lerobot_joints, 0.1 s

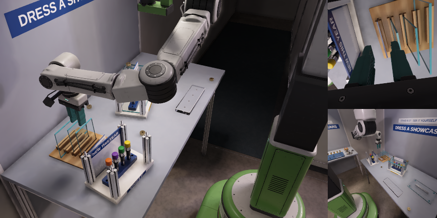R joints -96 73 93 89 -74 -87 100, 657 361 228, -1 0 -100, 100 -7 -1, 28. Torso joints 568. Base. Camera 37 965 906, 32 -72 -61, -91 -42 1
{"j1.pos": -96.1, "j2.pos": 73.5, "j3.pos": 93.3, "j4.pos": 89.5, "j5.pos": -73.5, "j6.pos": -87.0, "j7.pos": 99.6, "grip.pos": 30, "t1.pos": 568.0, "forward.pos": 0.0, "left.pos": 0.0, "turn_left.pos": 0.0}

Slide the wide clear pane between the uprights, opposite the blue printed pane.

{"j1.pos": -88.8, "j2.pos": 74.5, "j3.pos": 90.4, "j4.pos": 81.9, "j5.pos": -74.6, "j6.pos": -87.2, "j7.pos": 98.3, "grip.pos": 30, "t1.pos": 567.6, "forward.pos": 0.1, "left.pos": 0.0, "turn_left.pos": 0.0}
